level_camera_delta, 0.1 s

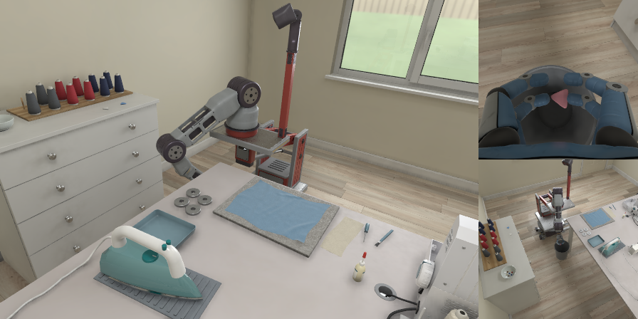R -212 1082 1227, -53 66 -53, -70 0 71, 19, tips 18 -20 129, 18 15 128, -18 21 130, -18 -22 131. Base. Camera 1437, 2 47 88, 100 -5 0

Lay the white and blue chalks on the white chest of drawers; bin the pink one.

R500500500500500500522t500491502i500514502m500508500r500493499 B500500500
